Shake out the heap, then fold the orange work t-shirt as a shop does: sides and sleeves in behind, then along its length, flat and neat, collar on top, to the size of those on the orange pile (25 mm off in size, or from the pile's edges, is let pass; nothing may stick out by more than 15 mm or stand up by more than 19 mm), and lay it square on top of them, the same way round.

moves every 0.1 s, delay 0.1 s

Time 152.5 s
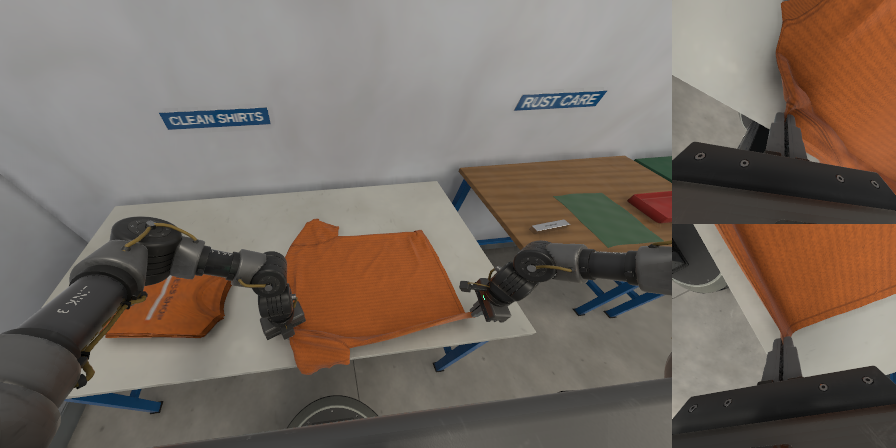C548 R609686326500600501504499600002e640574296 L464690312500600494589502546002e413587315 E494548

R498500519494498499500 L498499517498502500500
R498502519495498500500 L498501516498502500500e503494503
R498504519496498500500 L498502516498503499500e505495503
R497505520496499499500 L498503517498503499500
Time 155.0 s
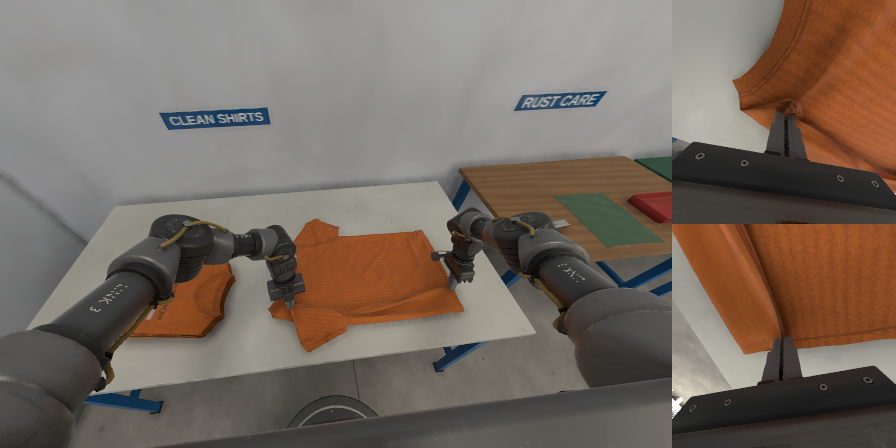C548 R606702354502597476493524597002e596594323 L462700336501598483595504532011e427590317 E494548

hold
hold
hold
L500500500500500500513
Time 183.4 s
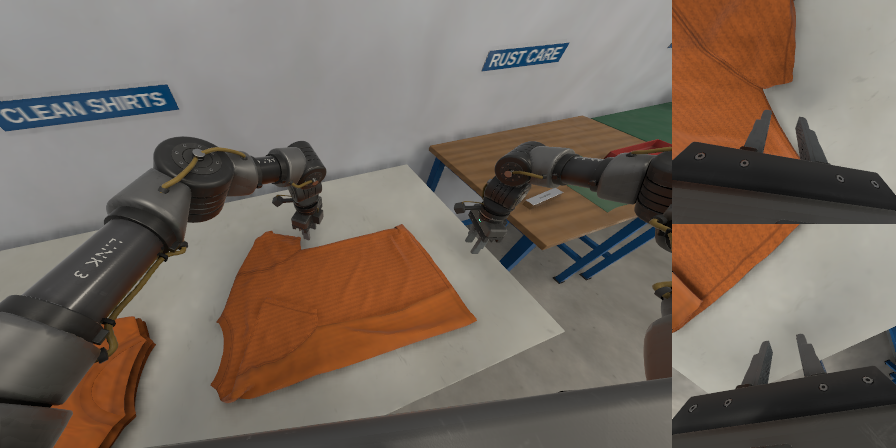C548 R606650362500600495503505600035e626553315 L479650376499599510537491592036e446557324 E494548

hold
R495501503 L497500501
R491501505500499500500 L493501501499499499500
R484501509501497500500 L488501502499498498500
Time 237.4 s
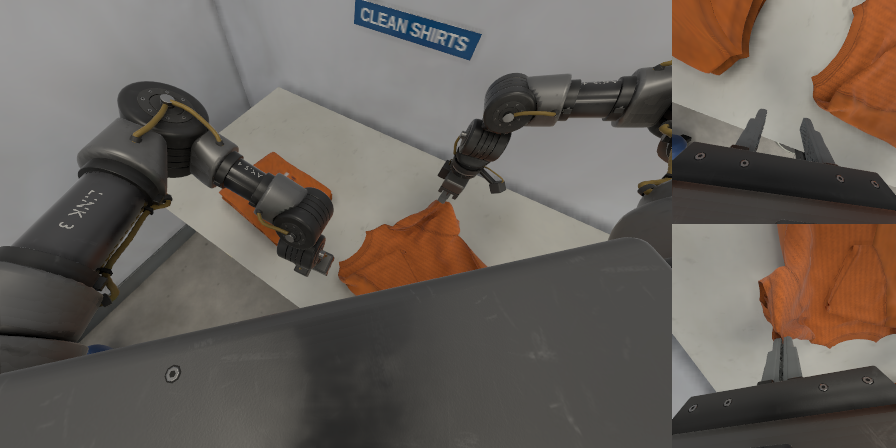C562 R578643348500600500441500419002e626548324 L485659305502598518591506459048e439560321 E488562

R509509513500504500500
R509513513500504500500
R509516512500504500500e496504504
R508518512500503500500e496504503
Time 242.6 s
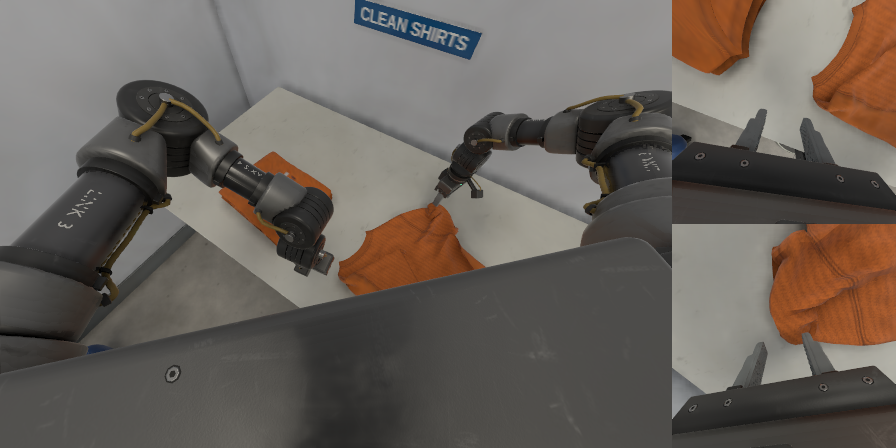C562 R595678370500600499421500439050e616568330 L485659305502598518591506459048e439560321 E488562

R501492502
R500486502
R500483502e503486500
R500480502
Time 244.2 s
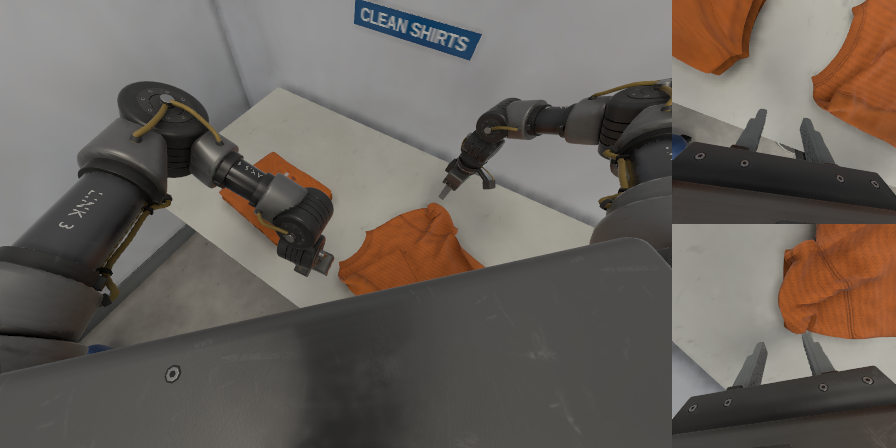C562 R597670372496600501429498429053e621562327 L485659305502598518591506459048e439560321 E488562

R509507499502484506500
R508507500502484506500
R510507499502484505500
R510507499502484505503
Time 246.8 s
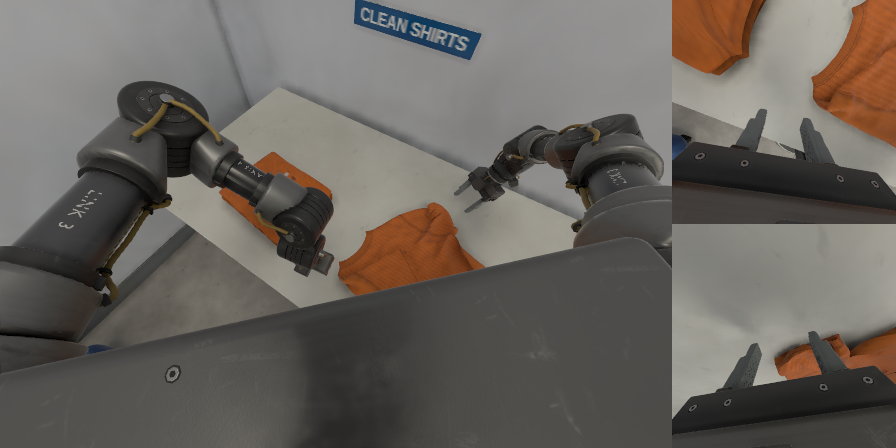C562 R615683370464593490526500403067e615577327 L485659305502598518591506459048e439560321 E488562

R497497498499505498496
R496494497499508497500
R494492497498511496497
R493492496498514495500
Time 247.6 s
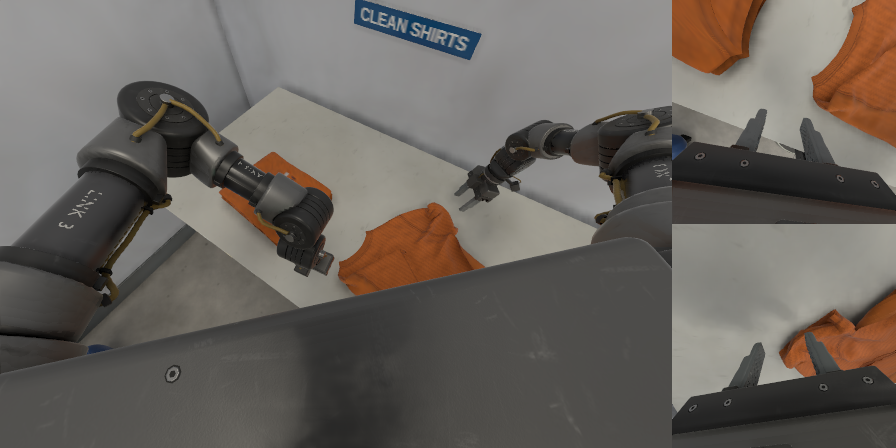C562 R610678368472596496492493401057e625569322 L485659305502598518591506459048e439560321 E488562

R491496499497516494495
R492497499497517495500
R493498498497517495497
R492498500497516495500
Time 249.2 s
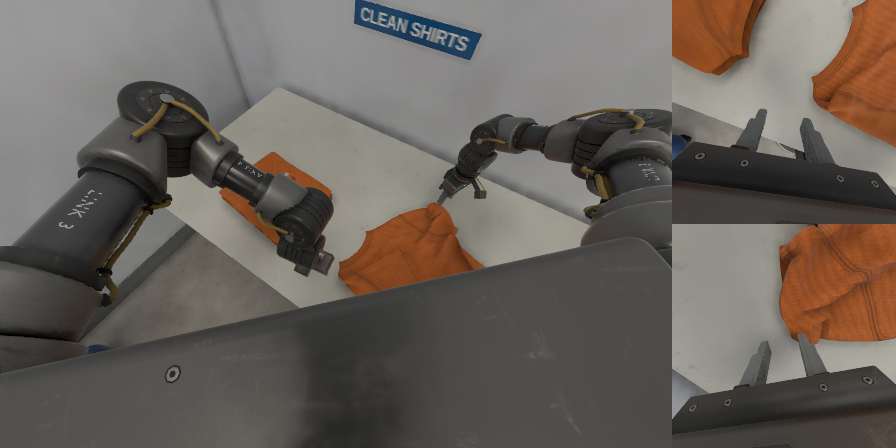C562 R598682371499600500415500448039e617574327 L485659305502598518591506459048e439560321 E488562

R491519495
R493512496
hold
hold
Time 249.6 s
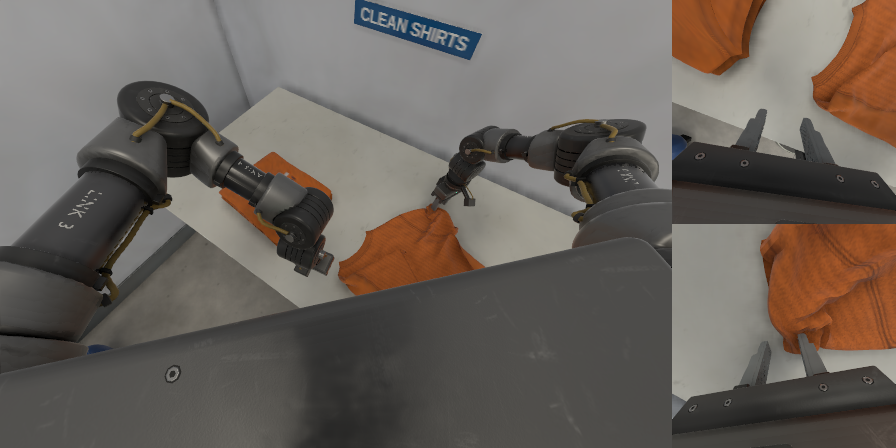C562 R596688370500600500414500449039e614578327 L485659305502598518591506459048e439560321 E488562

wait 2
R500501500
R499503500e497499502
R499505500
R499505501
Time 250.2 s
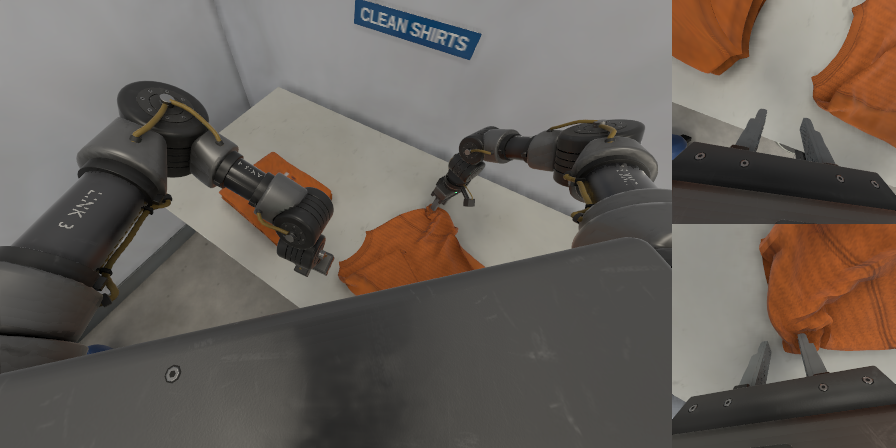C562 R595689370500600500414500449039e613578328 L485659305502598518591506459048e439560321 E488562

R499506500
R498506500
R498506500
R499505500
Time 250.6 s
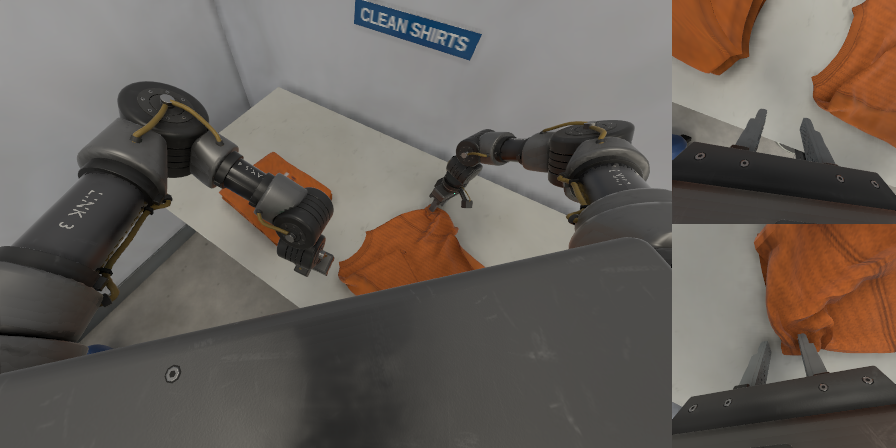C562 R595691371500600500414500449039e612580328 L485659305502598518591506459048e439560321 E488562

R500500500
hold
hold
hold
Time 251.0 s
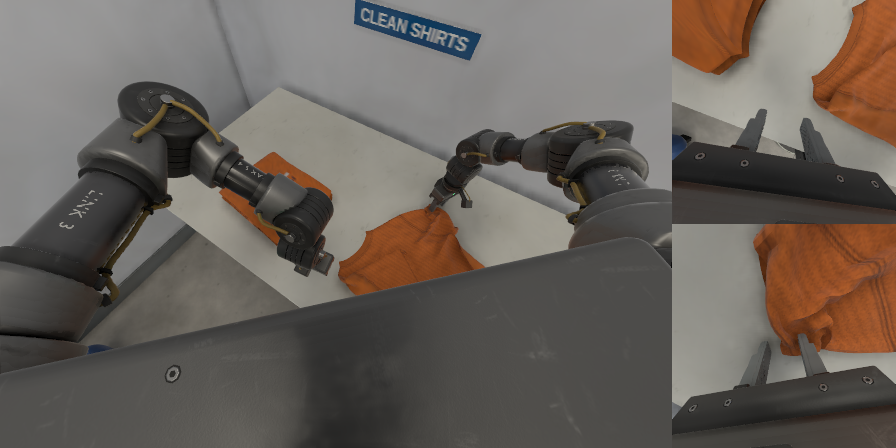C562 R595691370500600500414500449039e612580328 L485659305502598518591506459048e439560321 E488562

hold
hold
R500500500500500500489
hold
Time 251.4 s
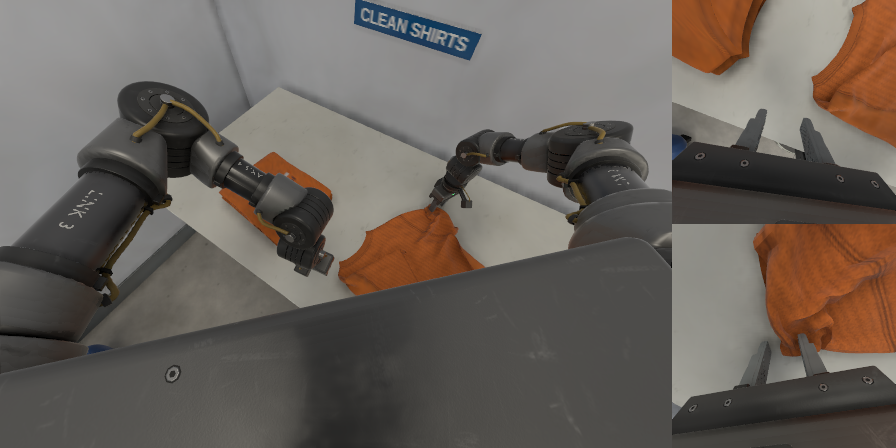C562 R595691371500600500414500449039e612580328 L485659305502598518591506459048e439560321 E488562

hold
hold
R500500500500500500490
R500501500
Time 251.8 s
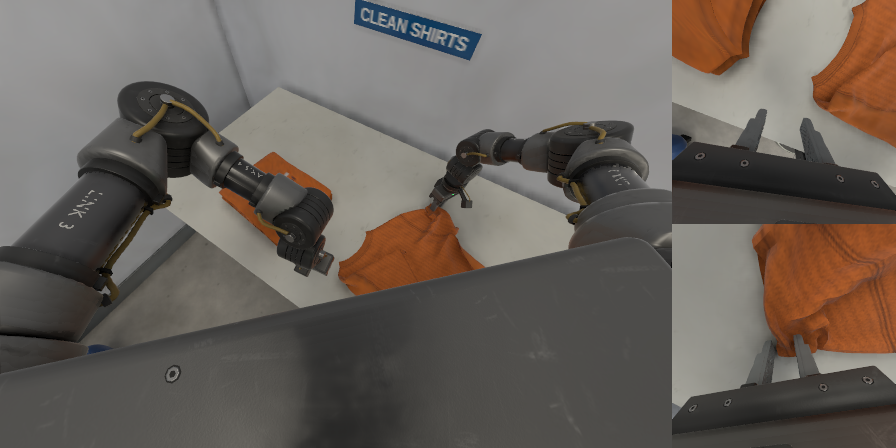C562 R595691371500600500414500449021e612580328 L485659305502598518591506459048e439560321 E488562

R500502500
hold
R500501500501500500491
hold
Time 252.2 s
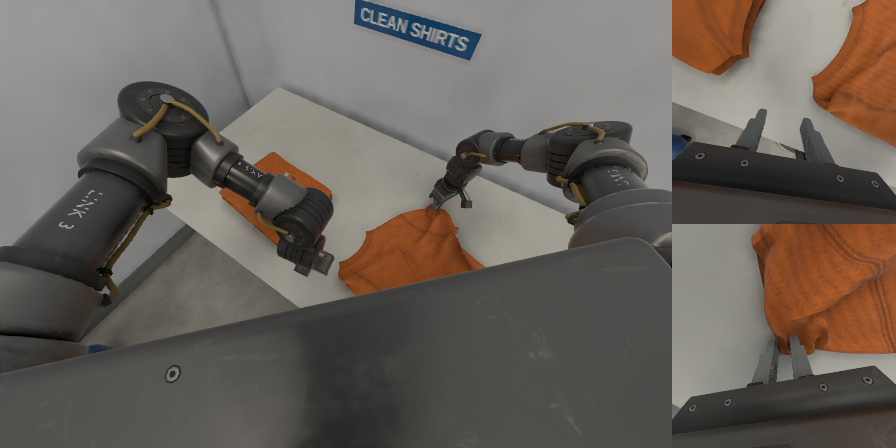C562 R595691371500600500414500449011e612580328 L485659305502598518591506459048e439560321 E488562

R500502500
hold
R500502500500500499495
hold
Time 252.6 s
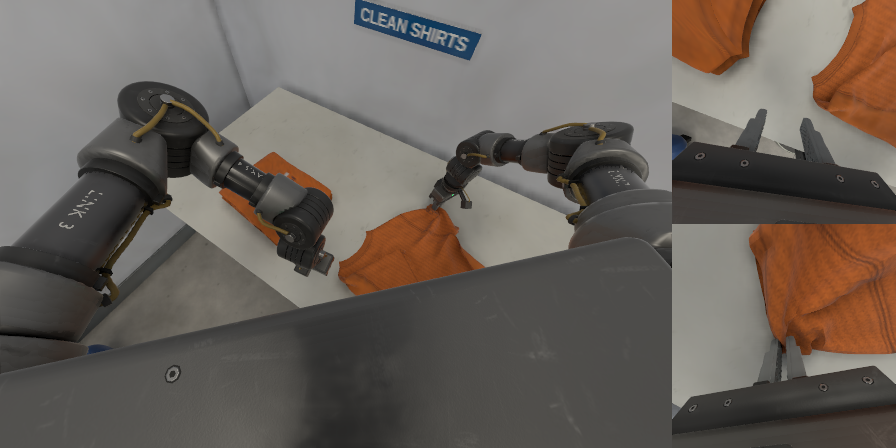C562 R595691371500600501414500449003e613580328 L485659305502598518591506459048e439560321 E488562

hold
hold
hold
R500502500500500500490
hold
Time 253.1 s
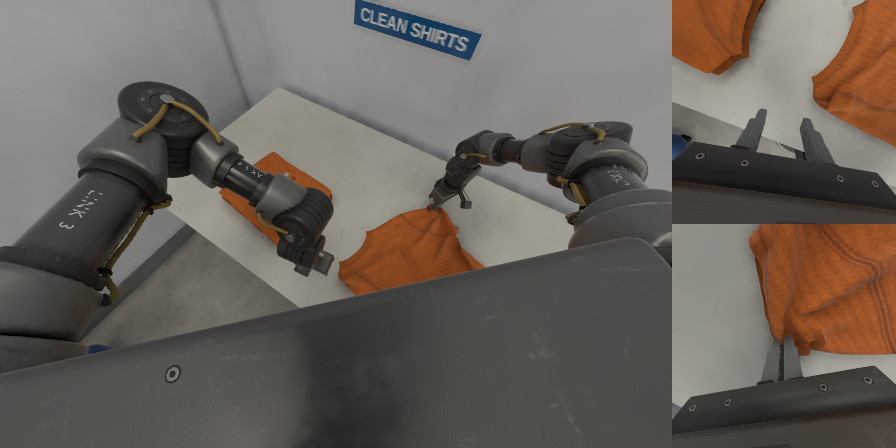C562 R595691371500600500414500449003e612580328 L485659305502598518591506459048e439560321 E488562

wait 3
R503495502
R506489503499501500500
R509485505
R511486506
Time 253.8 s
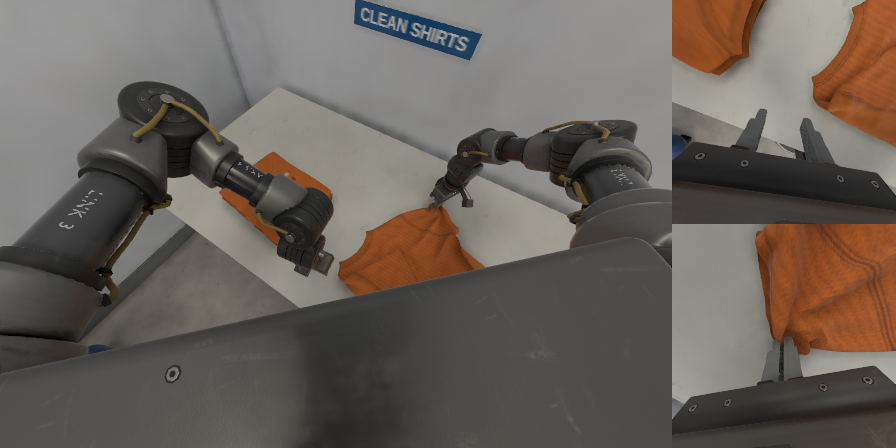C562 R596688371500600500414500449003e614578328 L485659305502598518591506459048e439560321 E488562

R513488506
R514490506
R509494504
hold
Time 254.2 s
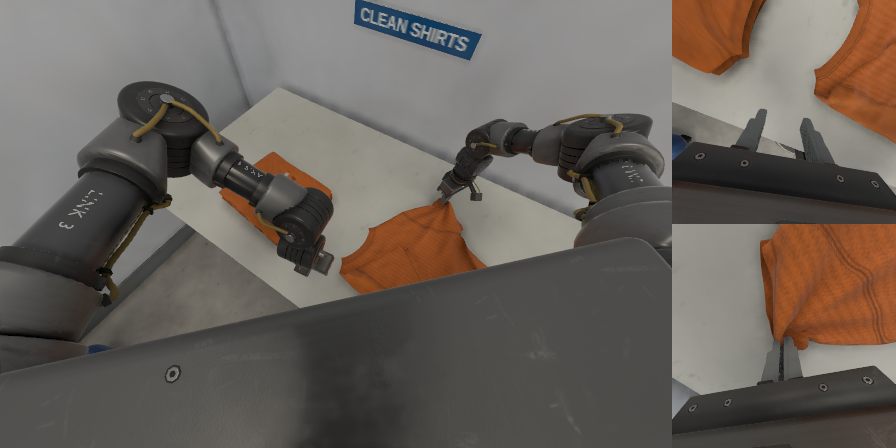C562 R602684374500600500414500449003e615575328 L485659305502598518591506459048e439560321 E488562

hold
hold
hold
hold
R496492496500499500500
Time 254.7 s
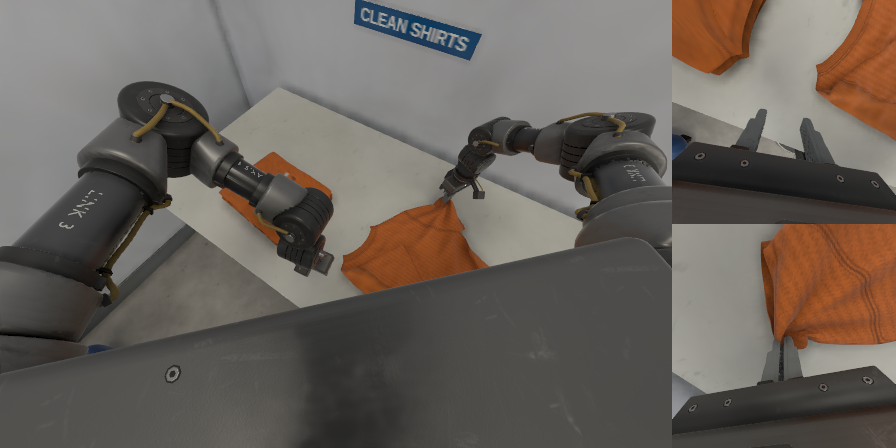C562 R602684374500600500414500450003e615575328 L485659305502598518591506459048e439560321 E488562

R492483491500498500500
R487472484500497500500
R482464479500495501500
R478459474500494501500
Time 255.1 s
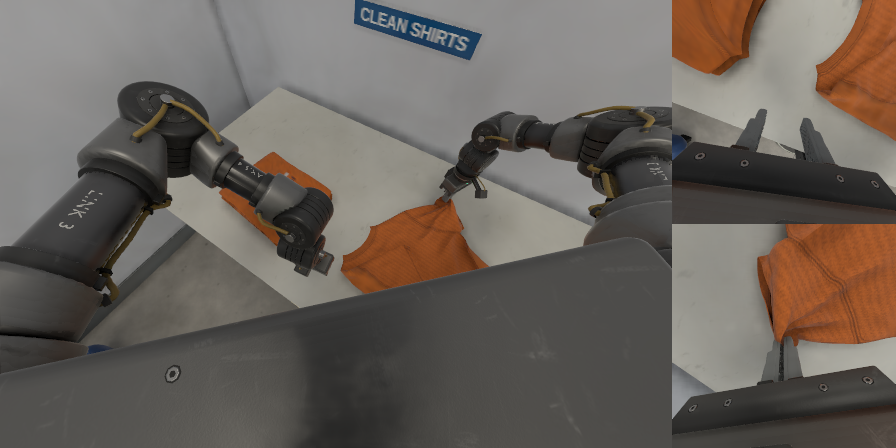C562 R597673368500600500416500446003e622569325 L485659305502598517591506459048e439560321 E488562

R475457470500493500500e518476490
R473457468499492500500e513477493
R473459468499492500500e509478496
R473462468499492500500
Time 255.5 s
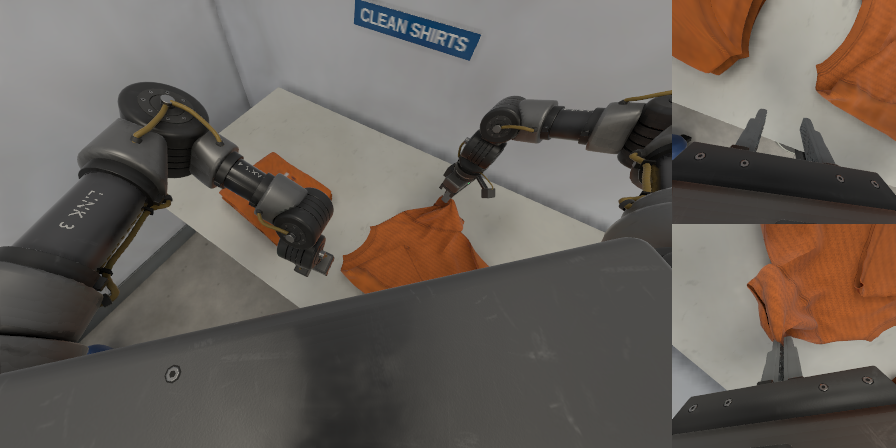C562 R587656356500600501422500437003e629559321 L485659305502598518591506459048e439560321 E488562

R474467468499491500500
R475476469499491500500e496485505
R476485470500492500500e494487507
R477492473501492500500e493491508
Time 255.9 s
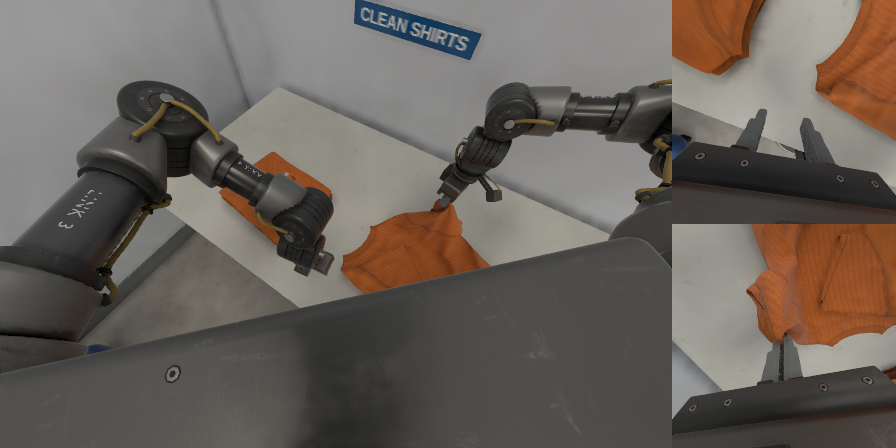C562 R576646343500600501430501429003e628554322 L485659305502598518591506459048e439560321 E488562

R479496475502492500500e490491510
R480497477502492500500
R480499476502492500500
R479502475503493501500
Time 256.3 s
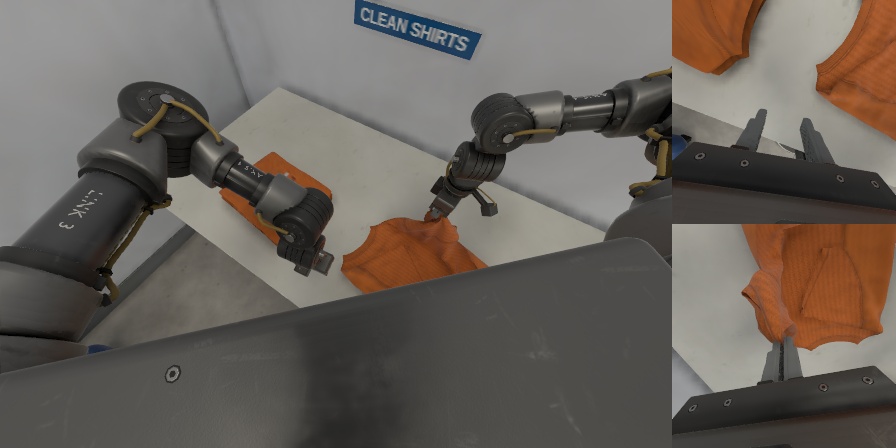C562 R568644333500600505438504421003e624552326 L485659305502598518591506459048e439560321 E488562

R478507475504493501500
R478515474505494501500
R477523473505493501500
R477528473505493501500e465531517
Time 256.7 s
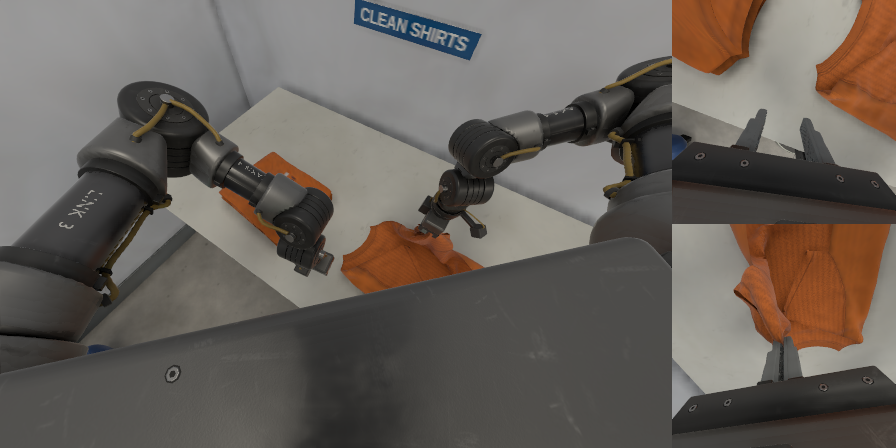C562 R559650323498599511446508416003e614559333 L485659305502598518591506459048e439560321 E488562

R477531474505494501500e458529519
R478530474506495502500e455530516
R480529476506495501500
R482527478506495501500
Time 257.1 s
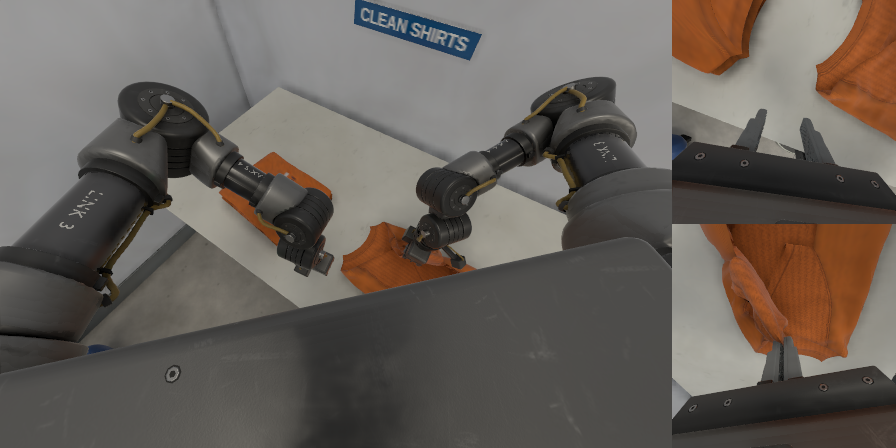C562 R550663312495598519452514413003e596572339 L485659305502598518591506459048e439560321 E488562

R483527479507496501500e440535506
R485525481507497501500e431527506
R487522484506497501500e426520503
R490517489504498500500e438514499
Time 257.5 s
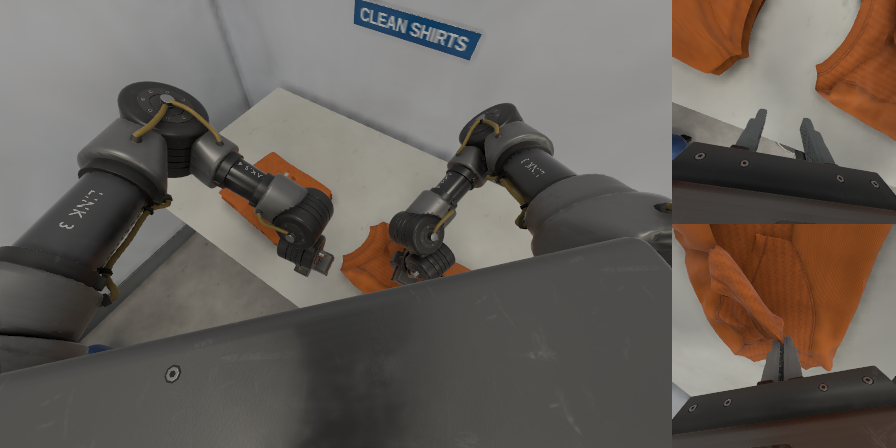C562 R544673304492596527456521413003e570584341 L485659305502598518591506459048e439560321 E488562

R494512493503498500500e451509495
R497507496
hold
hold
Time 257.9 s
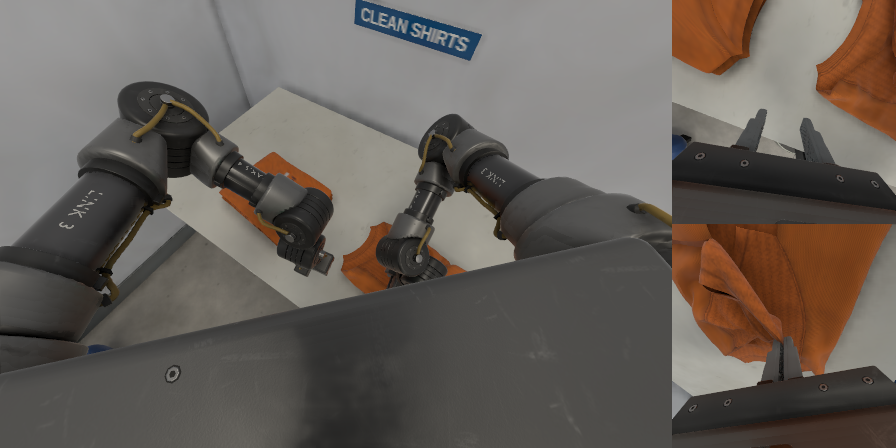C562 R542676303492595530458524413003e559587340 L485659305502598518591506459048e440560321 E488562

hold
hold
hold
hold
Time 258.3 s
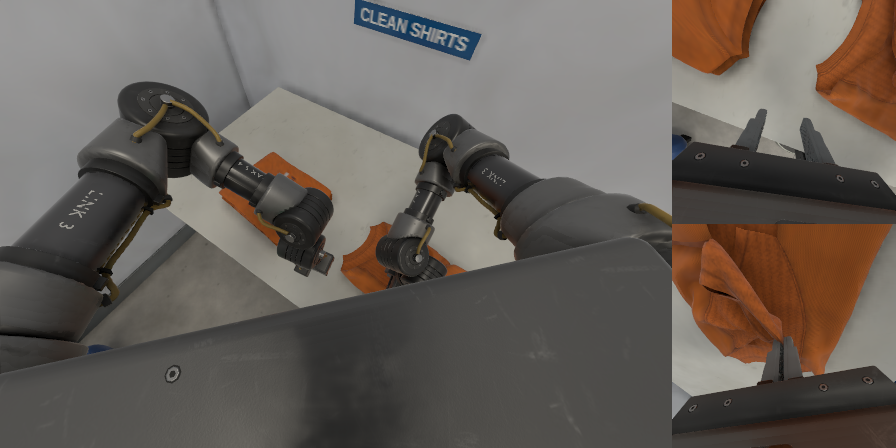C562 R542676302492595530458523412003e559587340 L485659305502598518591506459048e440560321 E488562

hold
hold
hold
R499499501 L499500500
R499499502 L499500501 B499500498
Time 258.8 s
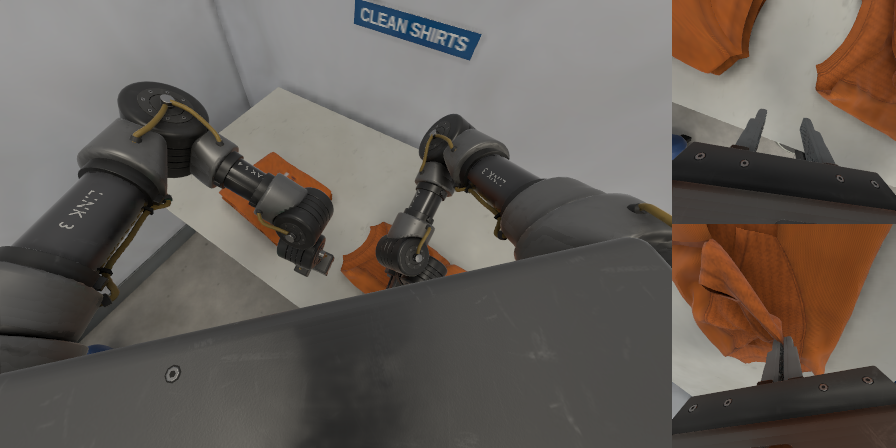C562 R542676302491595529458523412003e559587340 L485659305502598518591506459048e439560321 E488562

R499500503 L498500502 B498500496
R499500504 L498500503500499500500 B497500494
R498500504501499500500 L498499503 B496500492
R496500506 L497499504500499500500 B495500490
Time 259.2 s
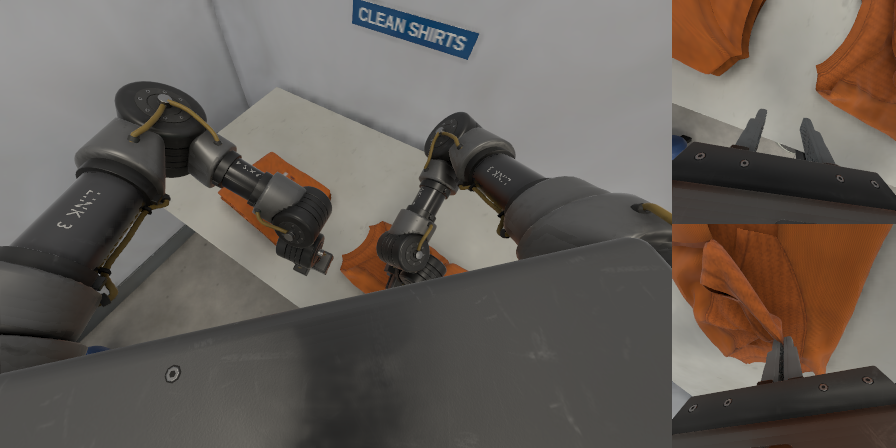C562 R542676304492595530458523412003e563586340 L484659306502598517591506460048e438560321 E488562

R495500507500499500500 L495500505500499500500 B494500489
R494500509500498500500 L493500505500498500500 B493500488
R492500510 L492500506500498500500 B492500486
R491499511500497501500 L492500507500498500500 B491500484
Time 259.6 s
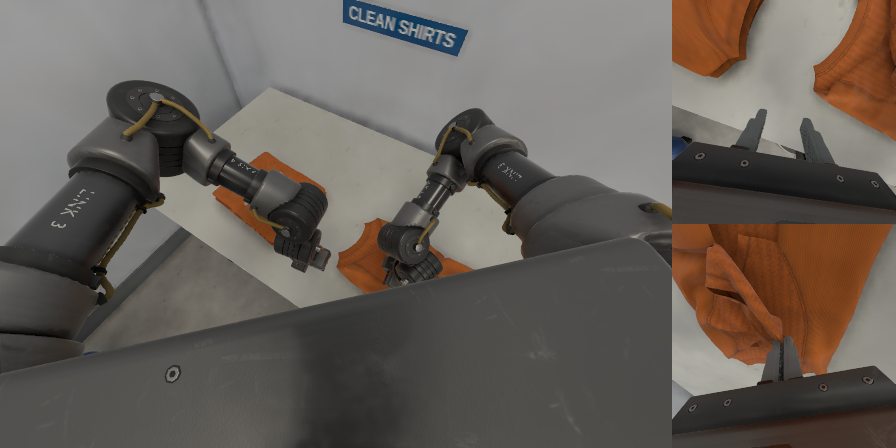C562 R539676307491595530460524412003e570584340 L482659308501598517592506462048e435560321 E488562

R491499512500497500500 L491500507500497500500 B490500483
R490499513500497500500 L490500507500497500500 B490500482
R488499513500497500500 L488500507500497500500 B489500480
R487500515500497500500 L487500508500497500500 B489500479
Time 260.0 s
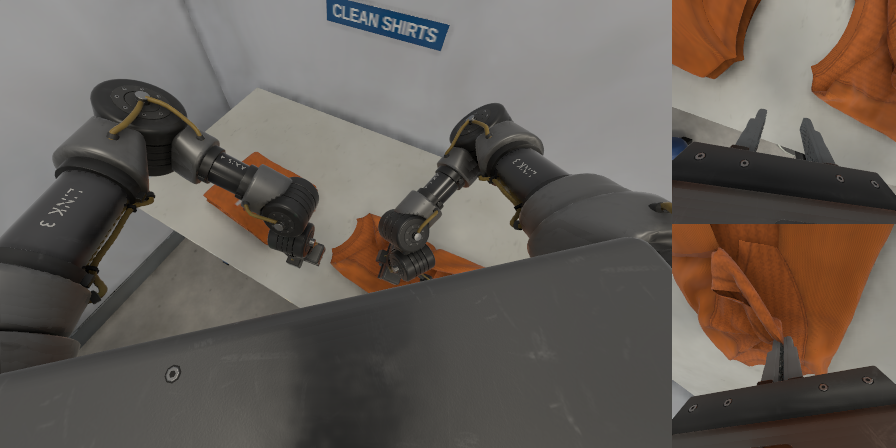C562 R535676313490595529463524410003e575582341 L478659311501598517593506465048e431559321 E488562

R486500516500496501500 L486499509500496500500 B488500478
R485500516500496501500 L485499509500496500500 B488500477
R484499516500496500500 L485500508500496500500 B487500476
R482499516500495500500e492491504 L484500508500496500500 B487500476
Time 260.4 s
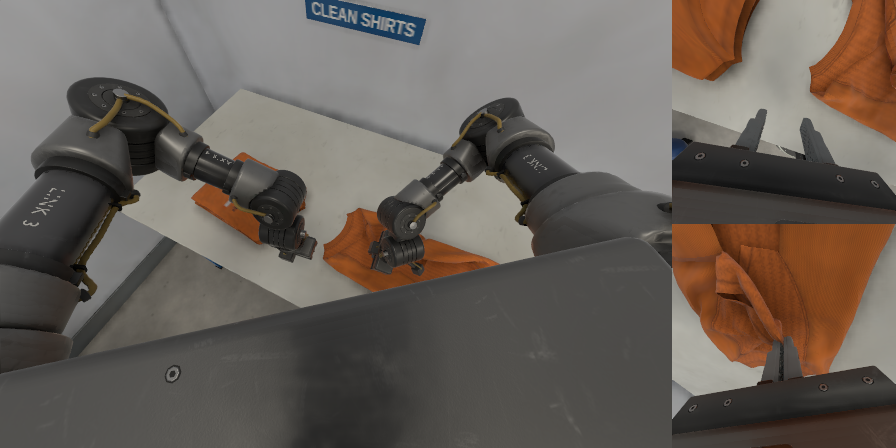C562 R530676319488595529468524408003e577580341 L472659315500599517595506470048e424559320 E488562

R481499517500495500500 L482500508500495500500 B486500475
R481499517500495500500 L482500508501495500500 B486500475
R481500517500495500500 L482500508500495500500 B486500474
R481500517500495500500 L482499507500495500500 B486500474
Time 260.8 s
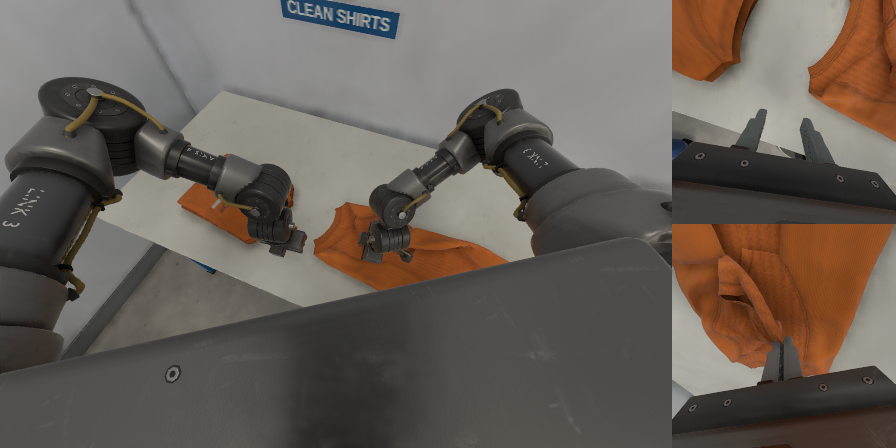C562 R522676326486595527474523406003e574576342 L466659318499598518597506477048e417558319 E488562

R480500517500495500500 L482500507500495500500 B486500474
R479499517501495500500 L481500506500495500500 B485500474
R478499516501495501500 L480500506500495500500 B485500473
R478499514500495500500 L480500505500495500500e485496495 B486500474
